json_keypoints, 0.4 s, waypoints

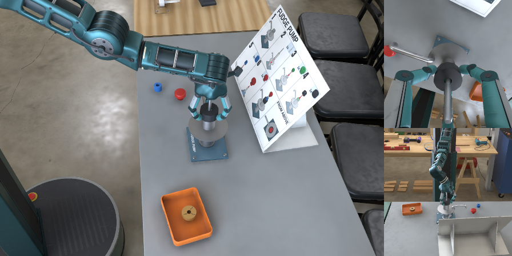R 584 -188 956, 0 0 -100, -36 -93 0, 52, tips 0 -35 153, 30 17 153, -28 16 153. Base. Camera 231 -889 1817, 25 59 -77, 93 -37 2
{"arm": {"points": [584.4, -188.3, 1076.5, 597.4, -155.0, 956.5, 571.6, -221.7, 956.5], "thumb": [0.0, -35.0, 153.1], "index": [29.9, 17.3, 153.4], "middle": [-28.2, 16.3, 153.3]}, "base": [0.0, 0.0, 0.000]}

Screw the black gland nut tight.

{"arm": {"points": [584.3, -188.0, 1076.0, 598.6, -165.1, 956.1, 569.7, -210.7, 956.0], "thumb": [0.0, -2.7, 137.3], "index": [-8.7, -5.1, 127.6], "middle": [8.6, -5.2, 128.4]}}
